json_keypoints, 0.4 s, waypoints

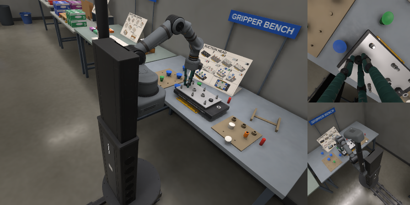R 534 104 83, 0 0 -100, 99 -13 0, 27. Base. Camera -408 -629 748, 53 61 -59, 79 -60 8
{"arm": {"points": [533.8, 104.1, 202.5, 510.8, 106.6, 82.4, 557.4, 100.7, 82.6]}, "base": [0.0, 0.0, 0.000]}

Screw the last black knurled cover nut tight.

{"arm": {"points": [533.2, 104.8, 202.5, 515.6, 110.3, 82.5, 551.2, 98.3, 82.6]}, "base": [-0.1, 0.0, 0.000]}
